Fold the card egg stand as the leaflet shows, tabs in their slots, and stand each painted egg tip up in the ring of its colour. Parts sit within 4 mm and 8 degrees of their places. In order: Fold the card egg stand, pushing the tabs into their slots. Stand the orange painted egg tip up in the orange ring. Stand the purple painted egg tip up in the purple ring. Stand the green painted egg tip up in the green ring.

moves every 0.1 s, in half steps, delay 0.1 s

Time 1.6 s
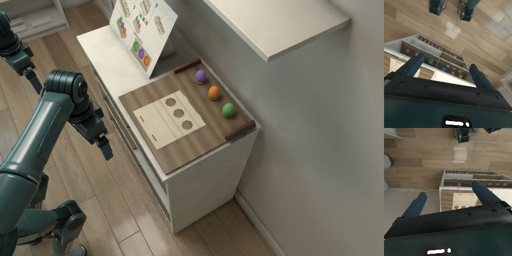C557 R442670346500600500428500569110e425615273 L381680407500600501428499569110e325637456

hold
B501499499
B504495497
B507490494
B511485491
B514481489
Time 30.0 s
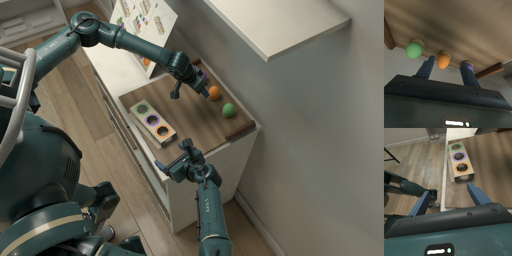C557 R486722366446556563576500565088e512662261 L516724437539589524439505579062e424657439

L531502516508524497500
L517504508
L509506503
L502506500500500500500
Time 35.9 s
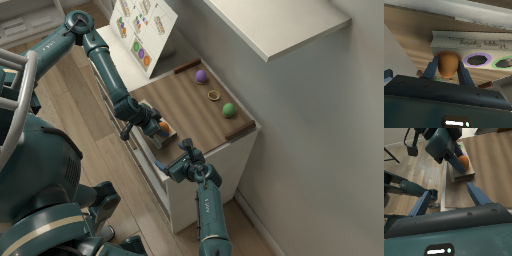C557 R486722366446556563576500565088e512663261 L480733397545587522456500590045e417658444

hold
hold
hold
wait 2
L493484497
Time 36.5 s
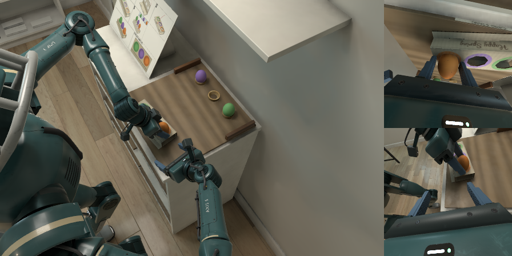C557 R486722366446556563576500565088e512663261 L480734397545587522456500590055e417659444

L489464496
L492446501
L500442512500500500507
L519460544
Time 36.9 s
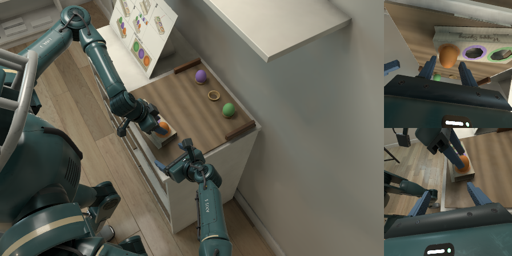C557 R486722366446556563576500565088e512663261 L479725397545586522456500590055e416655445

L538484577
R500500500 L545498594
L547504598
L547504598
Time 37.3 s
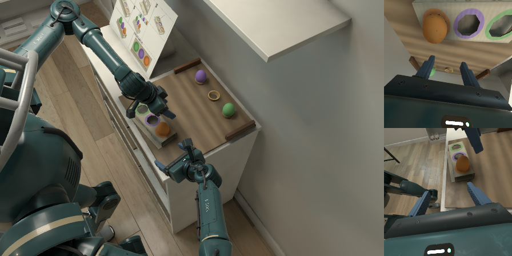C557 R486722366446556563576500565088e512663261 L487722414545587522456500590062e408652448

L547506598
L547504596e500502500
L549504596e508500497
L549504596
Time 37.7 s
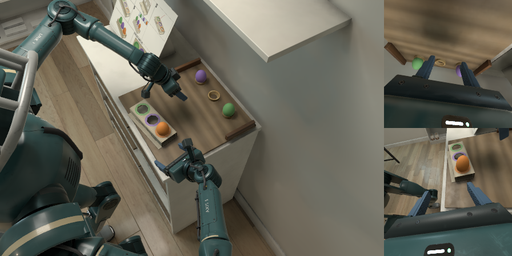C557 R486722366446556563576500565088e512663261 L497723435545587522456500590062e406653449

L547506596
L546504592
L541504583
L529504560
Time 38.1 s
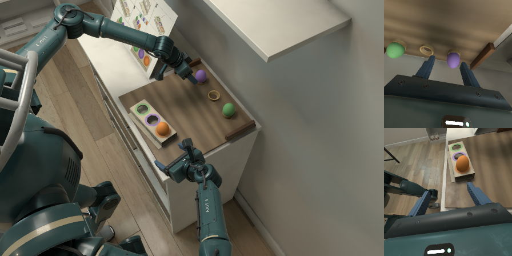C557 R486722366446556563576500565088e512663261 L507724456545587522456500590062e410655448

L520504535
L510504515
L505506505
L502506502
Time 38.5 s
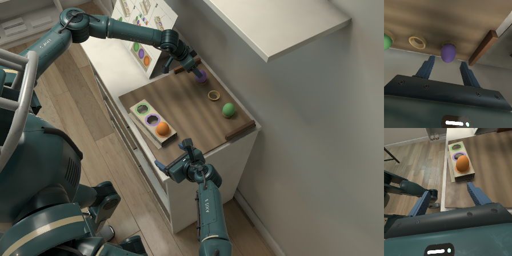C557 R486722365446556563576500565088e512663261 L511725463545587522456500590062e414658446

L502504500
hold
hold
hold
L506516501
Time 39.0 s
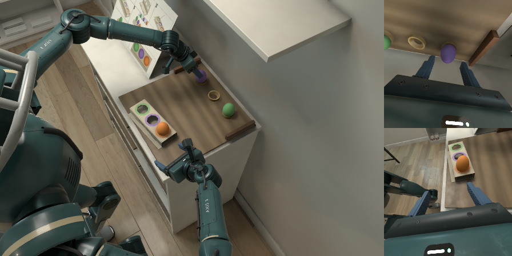C557 R486722365446556563576500565088e512663261 L511726463545587522456500590062e414658446

L515532504
L519540507
L520538509
L517536508
